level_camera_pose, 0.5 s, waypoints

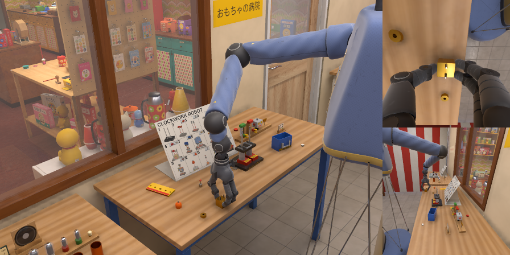R 86 964 1331, 0 100 0, 66 0 -75, 36, tips 0 -31 176, 15 28 178, -15 28 178. Base. Camera 1000, -2 42 91, 100 5 0
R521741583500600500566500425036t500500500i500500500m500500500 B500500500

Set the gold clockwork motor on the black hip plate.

R522736583500600500566500425020t500513496i500490497m500490497
